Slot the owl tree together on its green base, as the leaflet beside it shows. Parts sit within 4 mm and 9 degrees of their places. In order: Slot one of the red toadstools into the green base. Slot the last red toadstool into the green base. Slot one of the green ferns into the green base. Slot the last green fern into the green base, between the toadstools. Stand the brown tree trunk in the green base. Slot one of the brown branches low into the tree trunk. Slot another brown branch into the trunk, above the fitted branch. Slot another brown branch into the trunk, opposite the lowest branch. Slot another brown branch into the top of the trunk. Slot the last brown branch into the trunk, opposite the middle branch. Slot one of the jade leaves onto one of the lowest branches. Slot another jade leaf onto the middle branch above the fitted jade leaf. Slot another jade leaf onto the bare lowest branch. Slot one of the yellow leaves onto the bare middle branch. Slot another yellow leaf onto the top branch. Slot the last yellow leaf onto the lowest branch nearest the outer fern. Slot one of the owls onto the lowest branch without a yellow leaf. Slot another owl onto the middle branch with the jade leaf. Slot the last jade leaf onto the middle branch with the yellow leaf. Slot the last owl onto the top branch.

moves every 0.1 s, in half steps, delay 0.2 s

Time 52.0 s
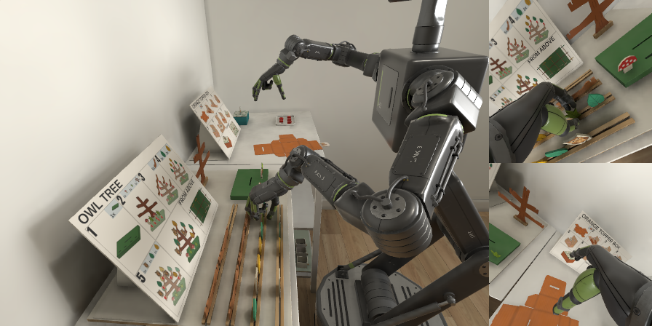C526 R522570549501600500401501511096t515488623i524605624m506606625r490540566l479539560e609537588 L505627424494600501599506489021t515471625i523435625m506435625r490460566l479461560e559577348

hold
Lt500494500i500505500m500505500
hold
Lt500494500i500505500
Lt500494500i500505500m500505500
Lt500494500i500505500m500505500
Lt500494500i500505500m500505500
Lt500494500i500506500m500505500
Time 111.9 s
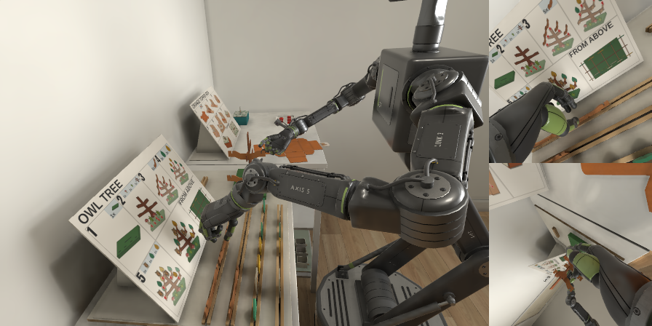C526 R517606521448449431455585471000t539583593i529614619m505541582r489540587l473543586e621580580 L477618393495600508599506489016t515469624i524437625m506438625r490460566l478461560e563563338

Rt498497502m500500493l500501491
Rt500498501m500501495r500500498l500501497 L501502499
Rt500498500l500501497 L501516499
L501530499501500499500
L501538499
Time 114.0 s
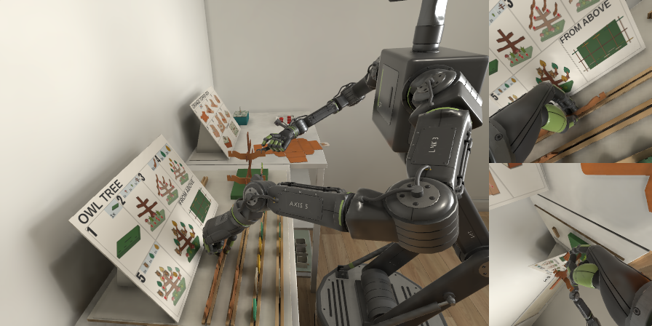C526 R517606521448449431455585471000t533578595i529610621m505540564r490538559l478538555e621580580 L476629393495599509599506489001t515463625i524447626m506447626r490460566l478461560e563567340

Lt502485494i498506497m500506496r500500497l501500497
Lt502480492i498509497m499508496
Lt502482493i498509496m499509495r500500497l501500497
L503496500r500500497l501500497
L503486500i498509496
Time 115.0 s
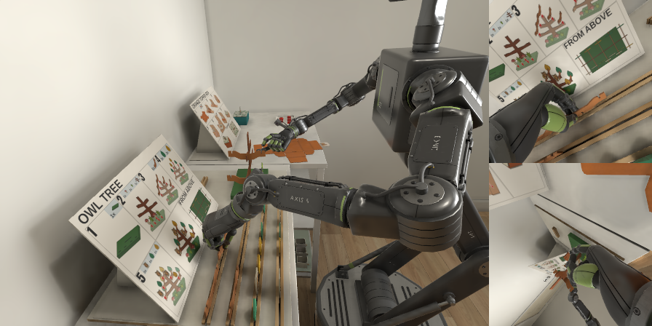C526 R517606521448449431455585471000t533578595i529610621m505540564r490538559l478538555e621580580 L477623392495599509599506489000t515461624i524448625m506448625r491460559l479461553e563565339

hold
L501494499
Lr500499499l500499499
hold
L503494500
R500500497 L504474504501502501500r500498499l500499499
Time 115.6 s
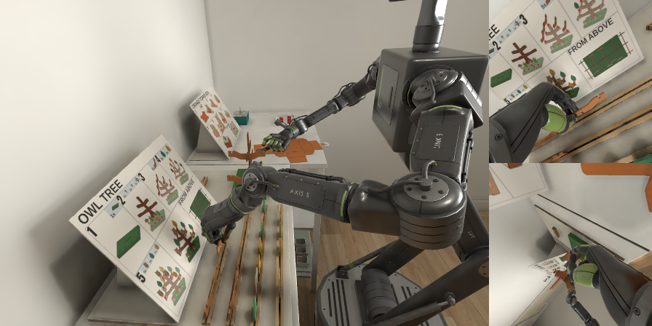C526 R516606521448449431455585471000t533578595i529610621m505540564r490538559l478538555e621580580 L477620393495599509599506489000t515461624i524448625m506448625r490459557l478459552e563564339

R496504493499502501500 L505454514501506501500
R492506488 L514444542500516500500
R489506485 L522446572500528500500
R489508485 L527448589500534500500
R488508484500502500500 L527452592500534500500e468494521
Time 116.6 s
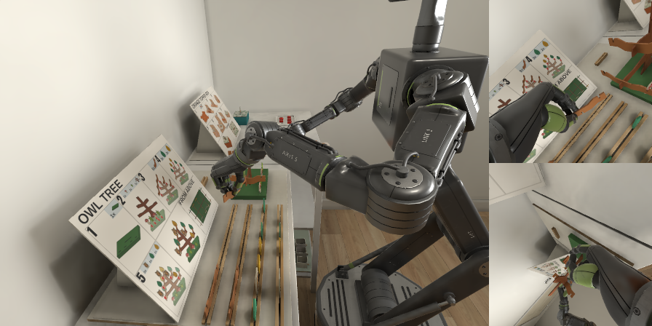C526 R511609515447448432454584471000t533578595i529610621m505540564r490538559l478538555e616586576 L486598423498599511586507450000t515461624i524448625m506448625r490457556l478458551e552561346

R497498494e490496501 L529452593500534500500
L529452590501534499500
L529452590501536499500
L529452590501536501500e455480566
L529452590501534501500
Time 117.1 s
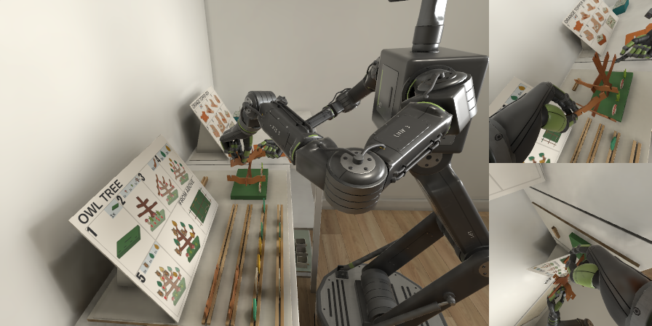C526 R510609514447449432454584471000t533578595i529610621m505540564r490538559l478538555e614585576 L493586448502599511565507424000t515461624i524448625m506448625r490457556l478458551e539560361

L529452590501534501500
L530454592501536501500
L526466593500536500500
L519482594501536499500
L507510594503536500500
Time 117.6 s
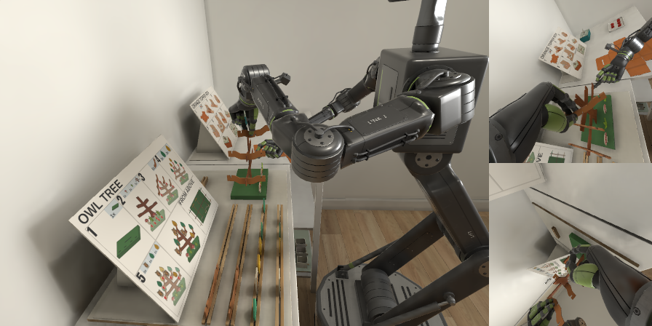C526 R510609514447449432454584471000t533578595i529610621m505540564r490538559l478538555e614585576 L500574474504599510536508407000t515461624i524448625m506448625r490457556l478458551e529554383

L498534589501534501500
L490558580501530501500
L483568570501526501500
L482572560501524501500
L484566553501522501500
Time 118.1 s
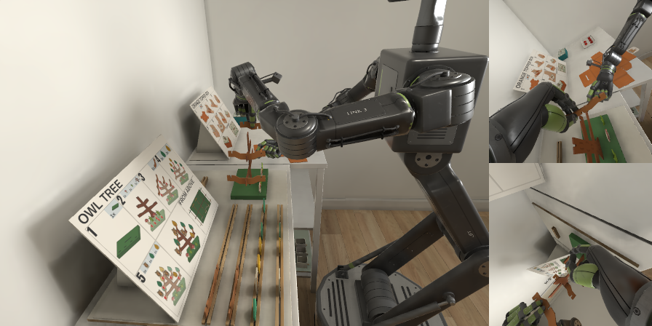C526 R510609514447448433454584471000t533578595i529610621m505540564r490538559l478538555e614585576 L500582498508599508506508401000t515461624i524448625m506448625r490457556l478458551e527558408

L487562542501516501500
L490554531501512501500e513502553
L494540514e506496530
L497524503e502498511
L500514497t501482493m500508496e500498506
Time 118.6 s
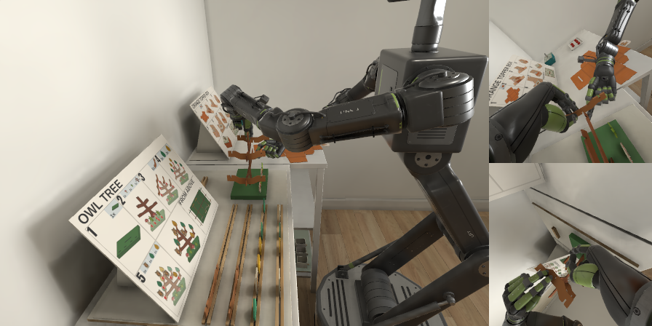C526 R510609514447448433454584471000t533578595i529610621m505540564r490538559l478538555e614585576 L496600511509599507490508401000t515461624i524448625m506448625r490457556l478458551e531560424

L502508496e498496504
hold
L503500497
hold
hold
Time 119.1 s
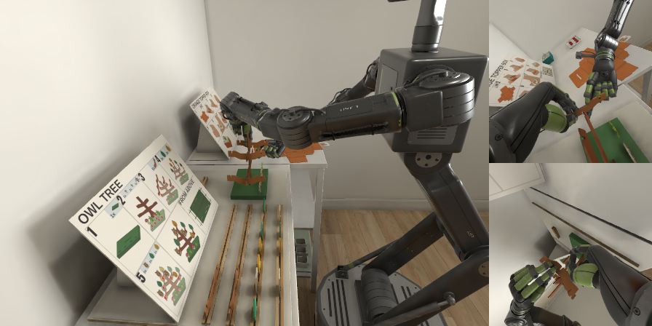C526 R510609514447449432454584471000t533578595i529610621m505540564r490538559l478538555e614585576 L495603511508599508490509401000t515461624i524448625m507448625r490457556l478458551e530560423

hold
hold
hold
R500496494 L503496494
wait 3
R501494499 L499502496501498501500
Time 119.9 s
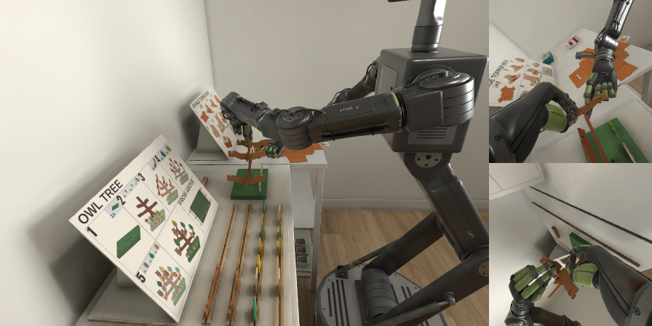C526 R510609513447448432454584471000t533578595i529610621m505540564r490538559l478538555e614585576 L496603511508599508490509401000t515461624i524448625m507448625r490457556l478458551e530560423

R502492496 L497506494501496501500
R502492496 L499506496
L500502497503498500500
hold
L502498496
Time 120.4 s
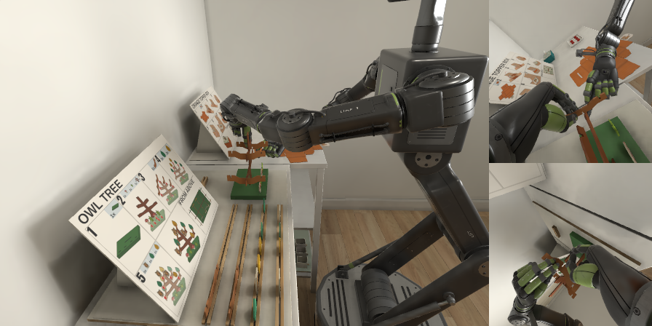C526 R510608513447449432454584471000t533578595i529610621m505540564r490538559l478538555e614585576 L495604510508599509492510401000t515461624i524448625m507448625r490457556l478458551e530561422

L503498497
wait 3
L501500499
L503502500500498500500t502482493i498508497m498509495
L503502500
L503502497
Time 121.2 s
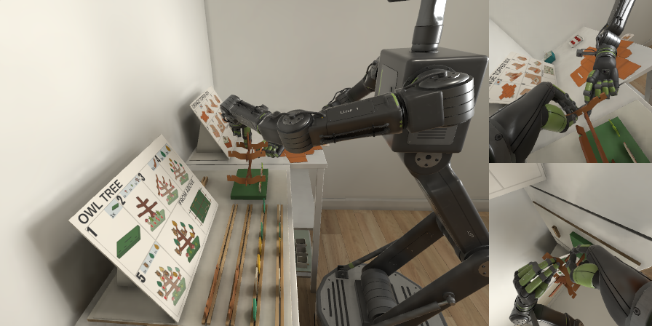C526 R510608513447449432454584471000t533578595i529610621m505540564r490538559l478538555e614585576 L495605510508599510492510401000t515461624i524448625m507448625r490457556l478458551e530562422

L502502496
L502502496
L503504497500500503500
L504504499500500506500
L503506497501500507500
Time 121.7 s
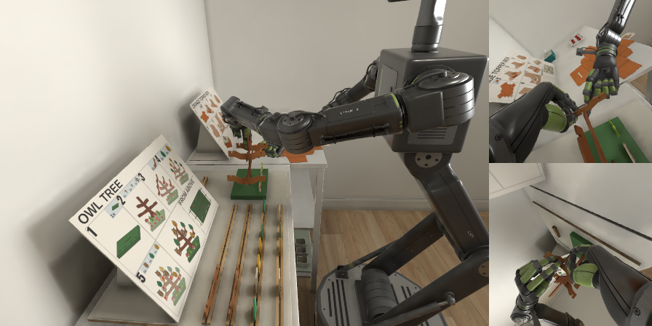C526 R510608513447449432454584471000t533578595i529610621m505540564r490538559l478538555e614585576 L495606510507599509493510401000t515461624i524448625m505448625r490457556l478458551e531562421

R501496499 L504506496501500507500
L503508497
R501494499 L502510496
L502510496
Ri499498501 L502510496
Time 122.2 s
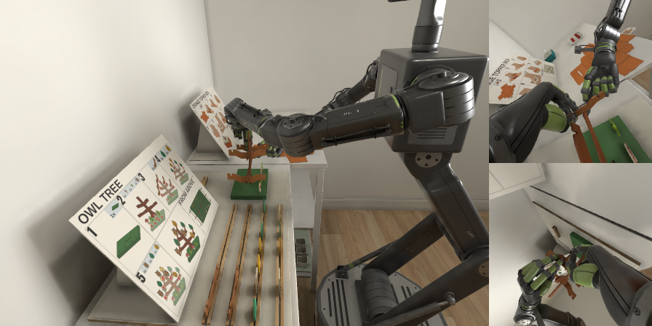C526 R510608513447449432455584471000t533578595i529611621m505540564r490538559l478538555e614585576 L495608511503599510493510401000t515461624i524448625m505448625r490457556l478458551e531564420

R503496500 L500510497
Ri499497501 L502510496
Ri499496502 L502510496
Ri500495502 L500510494499500499500
R502498496i500493502 L499508493497500494500
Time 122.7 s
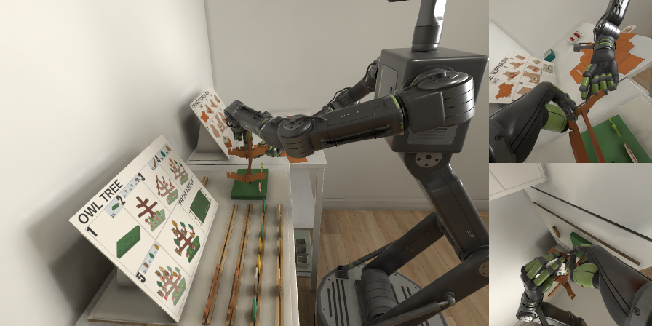C526 R510608514447449432455584471000t533578595i529613620m505540564r490538559l478538555e614585576 L495610511503599510493510401000t515460623i524448625m505448625r490457556l478458551e531565420

R503502497i500494502 L499506493496500490500e502488520
R503504500i499493502 L500502494
R504504502i499493502 Lt501483493i497510496m500509496
R506504500i499494502 L500500494500500500500
R504500499i499494502
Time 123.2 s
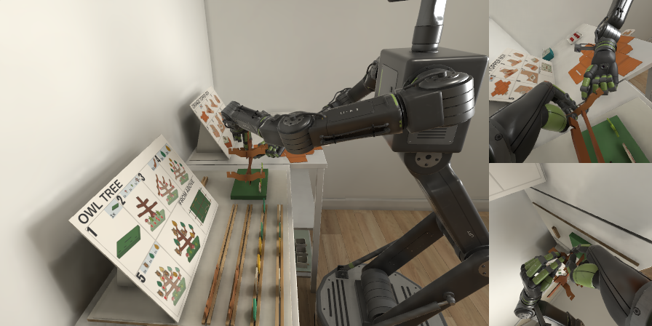C526 R510609514447448433454584471000t533578595i529610621m505540564r490538559l478538555e614585576 L495610511508599509493509401000t515460623i525447626m505448625r490457556l478458551e531563423

hold
Ri499495502
hold
Ri499496502
hold
hold
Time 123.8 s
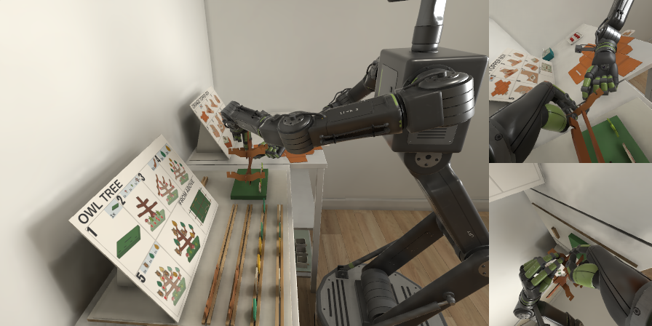C526 R511609514447448432454584471000t533578595i529609622m505540564r490538559l478538555e615585576 L495610511508599509493509401000t515460623i524447626m505448625r490457556l478458551e531563423

Ri499497501 L502502496499502501500e500492506
L502502496498504504500e497488506
Ri500497501 L502500496498506504500e498488507
L503500497498506504500t500484493i497511495
L503500497497506506500
L503500497497506506500e500488511
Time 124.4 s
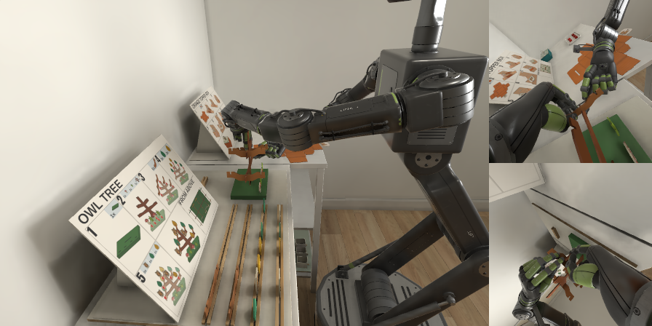C526 R511609514447449432454584471000t533578595i529609622m505540564r490538559l478538555e615586576 L495610511506600508490508401000t515460623i524447626m505448625r490457556l478458551e531561423

L503500497498506504500
L503500497500506506500e498488507
Ri499497500 L503498497498506507500
L502498496497506506500
L502502496498506504500
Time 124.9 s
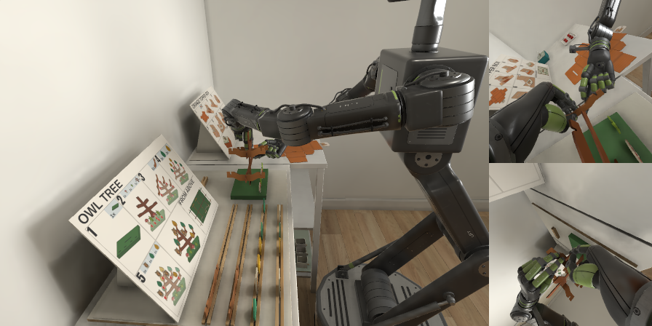C526 R511609514447448432454584471000t533578595i529609622m505540564r490538559l478538555e615585576 L495610512501600506484506401000t515460623i524448625m505448625r490457556l478458551e530558424

R503494497 L502504496
R502492496 L499506493503500500500
R502490496 L499506490504498499500
R502490496i500497502 L499506487506498500500
R500490494i500497502 L499508487506500500500
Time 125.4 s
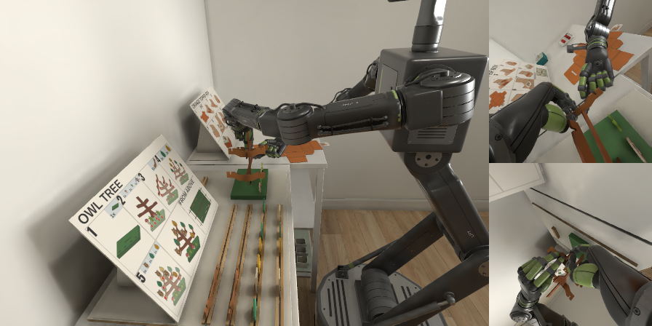C526 R511609514447449432455584471000t533578595i529611620m505540564r490538559l478538555e615585576 L495610512501600507482507402000t515460623i524447625m505448625r490457556l478458551e530558424

R500490494i499495502 L499508487504500499500
Ri499493503 L499508487504500499500
Ri499491503
R500498497 L500506492
R501502499i499490504 L500504492t500485494i496512495
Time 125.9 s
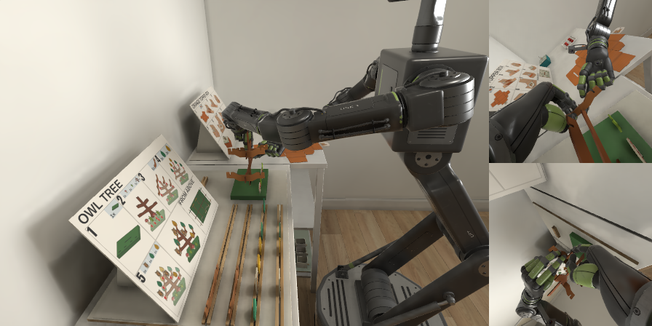C526 R511608514447449432455585472000t533578595i529614620m505540564r490538559l478538555e615584576 L495610511501599512482512402000t515460623i525447625m505448626r490457556l478458551e530560421

R504504502i499490504
R504504502i499490504 L500502494
hold
hold
Ri500493502
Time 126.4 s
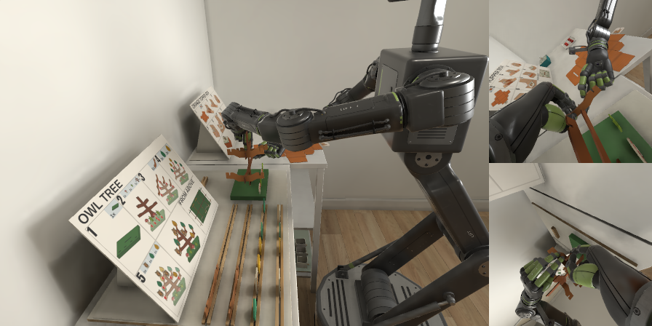C526 R511609514447448432455584471000t533578595i528609622m505540564r490538559l478538555e615585576 L495610510501599512482512402000t515460623i523446625m505448626r490457556l478458551e530560421

Lm500510494
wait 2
R503496497 L502500493500500503500
R503494497i501494502 L502498493503500506500
R503492494 L502494490505502506500
R503492494i501494501 L502492490507504507500t499485495
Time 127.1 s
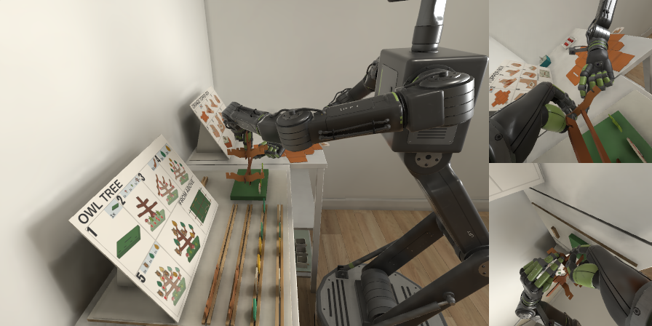C526 R511609514447448433455584471000t533578595i528609622m505540564r490538559l478538555e615585576 L495610510500599512482512402000t515460623i523447625m505448625r490457556l478458551e529560419

R503492494 L503492492507504507500
R502494496503502500500 L503492492507502507500
R502494496i499495501 L503494492505502509500
Ri499495501 L502494493504502507500
L502496496503502503500
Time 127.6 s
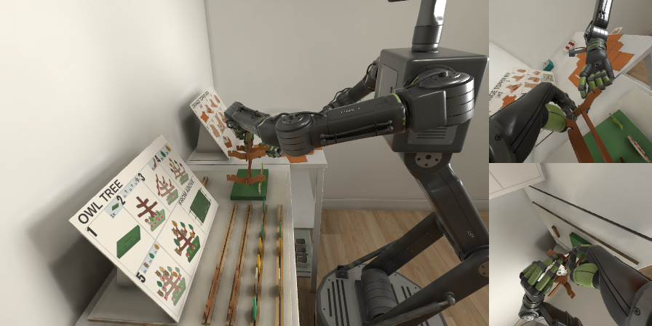C526 R511608513447449432454585472000t533578595i529607622m505540564r490538559l478538555e615585576 L495608509494598518479516404000t514460624i523447625m505448625r490457556l478458551e529561414

Ri499495501
Ri499496501 L500498497501500501500
Ri499497501
hold
Ri500498501
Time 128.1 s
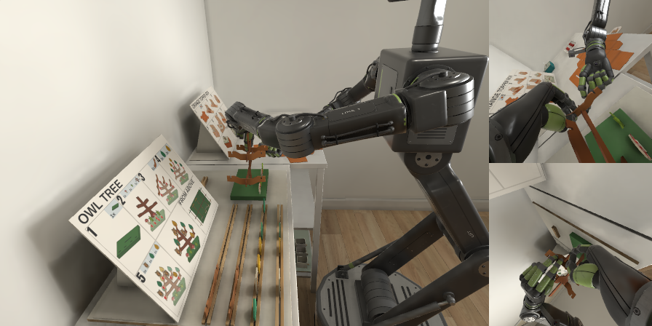C526 R511608513447449432454585472000t533578595i528606622m505540564r490538559l478538555e615585576 L495607509493598519477517404000t514460624i523447625m505448625r490457556l478458551e529561413

Ri500498501
Ri500499501
Ri500499501
Ri500500501
Ri500502500
R502498496i500502500 L501496499
R500498494 L501494499501498499500
R499498496499498501500i500501499 L500492497
R499498496i500501499 L500492497501496499500
R500498497500500500500 L501490499501496499500
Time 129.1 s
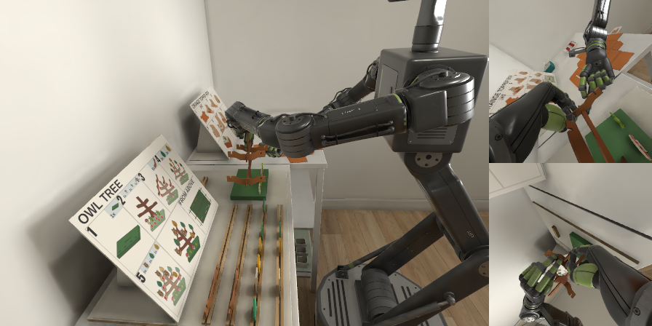C526 R511608513447449432454584472000t533578595i529609622m505540564r490538559l478538555e615585576 L495607509493598519478517404000t514460624i523447625m505448625r490457556l478458551e529561413

L501490499501498499500
hold
L503496500t500484493i499509496
hold
L503496500
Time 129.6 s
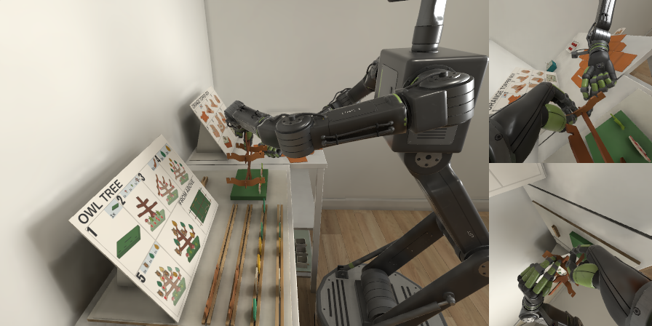C526 R510608512447449432454584472000t533578595i529610621m505540564r490538559l478538555e614585576 L495606509494598520480518404000t513461624i523449625m505448625r490457556l478458551e528561413

hold
hold
hold
L502494496500494497500t502483493i498507497
L502492496500488494500
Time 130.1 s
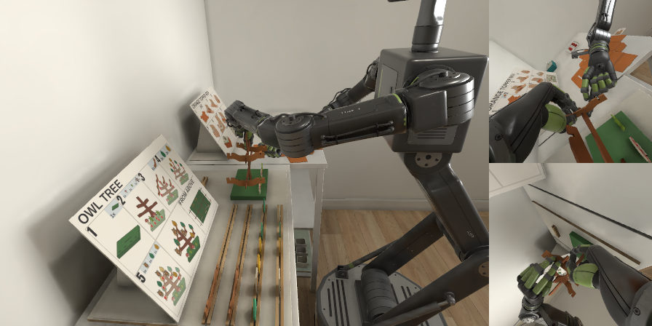C526 R510608512447449432454584472000t533578595i529610621m505540564r490538559l478538555e615585576 L495606509494598520480518404000t513461623i524449624m505448625r490457556l478458551e528561413

R500498500 L499490496502484493500
R499498499500498500500 L499490496502482490500
L499490496500484492500
R501496499 L502490496500486492500
hold
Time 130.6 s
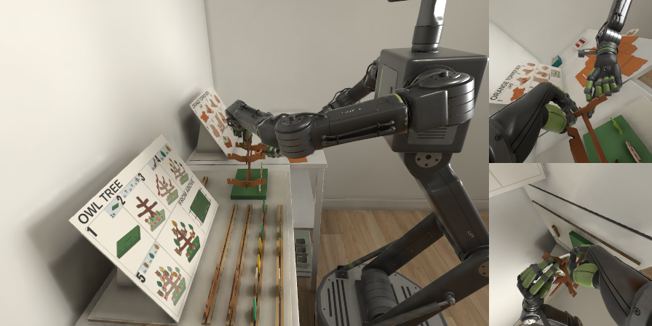C526 R510608513448449432455584471000t533578595i529610621m505540564r490538559l478538555e614585576 L494604509499598520495520402000t513461623i524449625m505448625r490457556l478458551e528560410

L501496499
L500496500500498500500
hold
hold
hold
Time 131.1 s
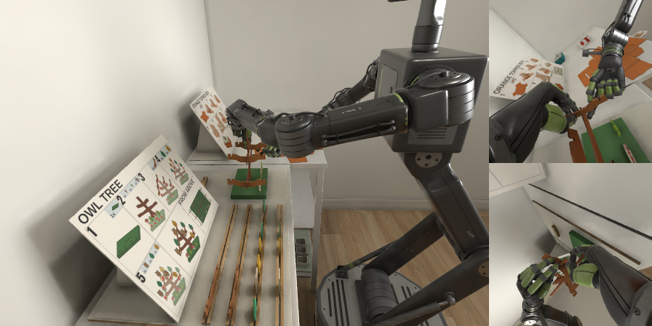C526 R510608513448449432455584471000t533578595i529610621m505540564r490538559l478538555e614585576 L494604509500598520500520402000t513462623i524449624m505448625r490457556l478458551e528560410

hold
L503496497503500500500
L502498496506500497500
L502498496509498495500t503482494
L500498497510498493500
L500500497509500495500
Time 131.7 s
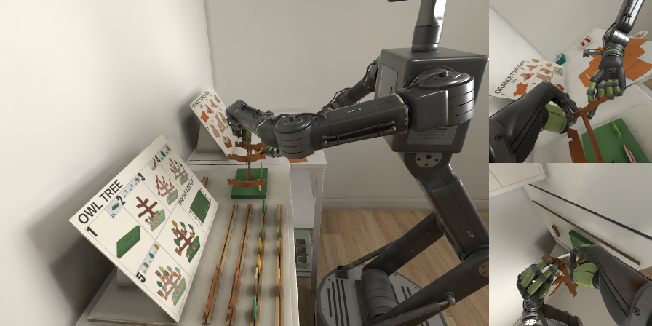C526 R510608513448449432455584471000t533578595i529610621m505540564r490538559l478538555e614585576 L494604509501597522500522403000t513461623i524449625m505448625r490457556l478458551e528561409

R501496499 L501504499503500497500
L504508502497500500500
R500496500 L504510504496500501500
R500496500 L503508503496500501500i497509497m500511494
R500498500 L501508501494500500500
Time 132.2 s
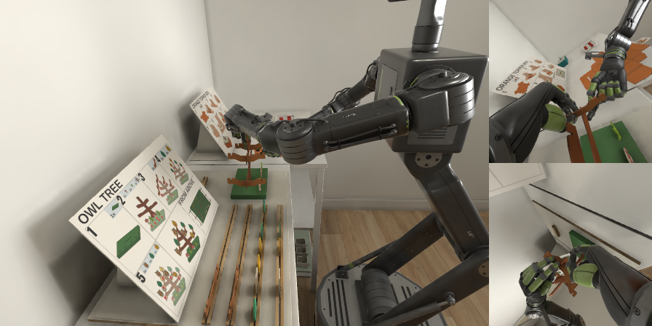C526 R510607513448449432455584471000t533578595i529610621m505540564r490538559l478538555e614585576 L494605509504597525501525403000t514461624i524449625m505448625r490457556l478458551e529563410

L503508500494500500500
R501498501 L503510500496500501500
L501510501496500501500
R500496500 L501510501494500500500i497511495
R500496500 L501510501494500500500
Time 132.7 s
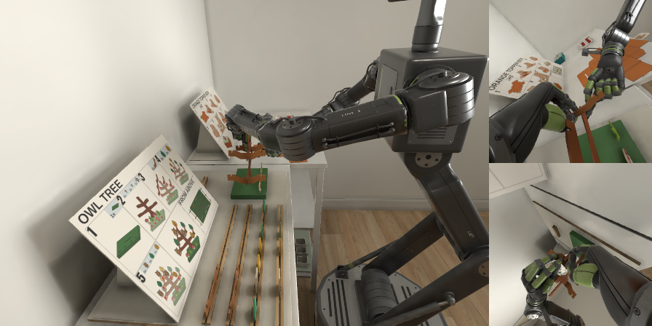C526 R510607514448449432455584471000t533578595i529610621m505540564r490538559l478538555e614585576 L494608510504598521501521402000t514461624i524448626m504448625r490457556l478458551e529563413

L504510502496502501500
R500496500i500497501 L503510500496502501500
Ri501496502 L503508497
R500496497i501495502 L503506497
R502500496i501494502 L502504496499500501500
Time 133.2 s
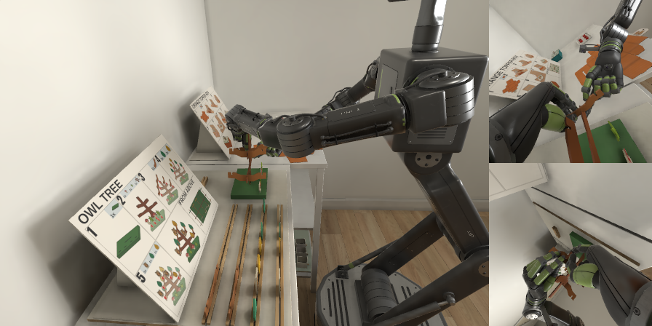C526 R510608514447449432455585471000t533578595i528613620m505540564r490538559l478538555e614584576 L494610512504599517500517401000t514461624i524448625m504448625r490457556l478458551e529562416

R503504497 L502502496
R503504500i500494502 L502500496
R504504502i499494502
L502500496
R503500500
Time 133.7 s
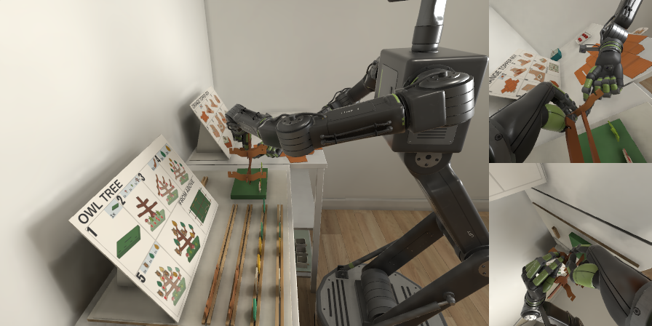C526 R510609515448449432455584471000t533578595i529610621m505540564r490538559l478538555e614585576 L495610512504599516500516401000t514461624i524448625m504448625r490457556l478458551e529562417

hold
hold
Ri500498501
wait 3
R501498499i500498501 L502498496498502504500
R501498501i500499500 L503498497497506506500
L501498499497506506500
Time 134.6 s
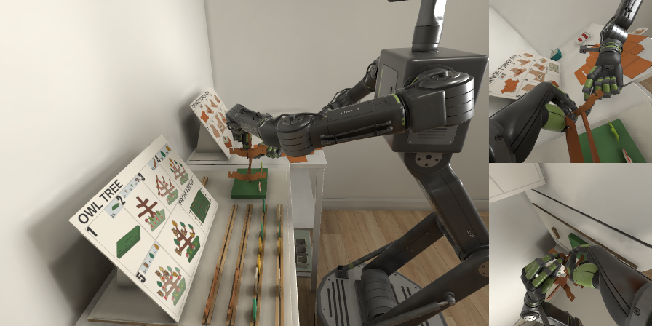C526 R510609515448449432455584471000t533578595i529609622m505540564r490538559l478538555e614585576 L495610512504599516500516401000t514461624i524448625m504448625r490457556l478458551e529562416

L501498499497506506500
L503498497497506506500
Ri499500500 L503500497497506506500
L504500499497506506500
L504498499497506506500
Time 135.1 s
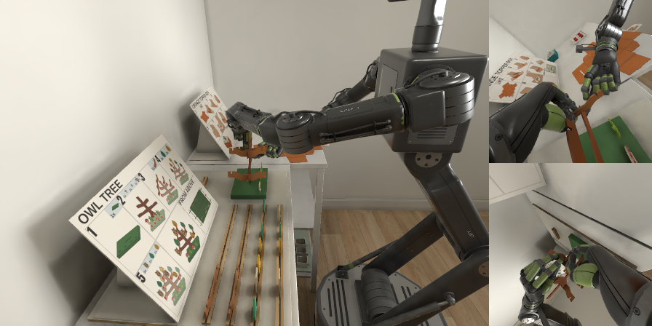C526 R510609515448449432455584471000t533578595i529609622m505540564r490538559l478538555e614585576 L495610512500599513494513401000t514461624i524448625m504449625r490457556l478458551e529561418

L501498499497506506500
L501498499497506506500
L504498499497506506500
R502496496i501500500 L503500497497504506500
R502494496 L502502496499502501500
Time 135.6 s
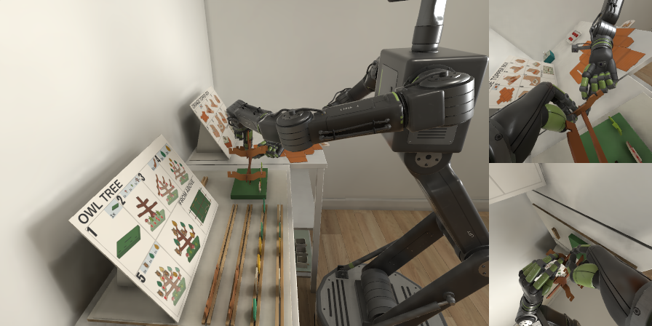C526 R510609515448449432455584471000t533578595i528609621m505540564r490538559l478538555e614585576 L495610512496599510488509401000t514461624i524448625m504449625r490457556l478458551e529560420

R502490496 L500504494501500499500
R499490496i500499501 L499506490506500497500
R499490496501498501500 L498506489506500497500
R500490494 L499508490506500497500
R500492494 L499510490t501483493i497512494
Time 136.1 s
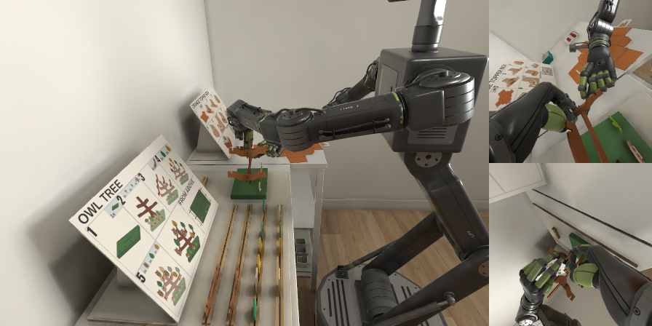C526 R510608515448449432455584471000t533578595i529612620m505540564r490538559l478538555e614584576 L495610512496599512487511401000t514461624i524448625m504449625r490457556l478458551e530561419

R500492494i500495502 L499510490503502497500
R500494494i500494502 L499506490
R499498496
R500502497i500493503 L502500493
R504504502i500493502
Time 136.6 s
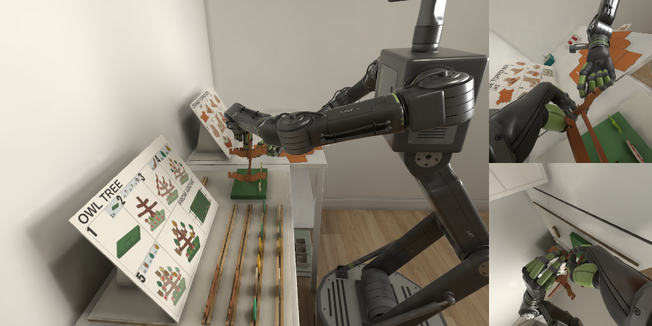C526 R510608515448449431455585471000t533578595i529613620m505540564r490538559l478538555e614584576 L494611511499599514486514402000t514460624i524447625m504449625r490457556l478458551e530562419

R506506503 L502500496
hold
hold
L500500494
Ri499497501
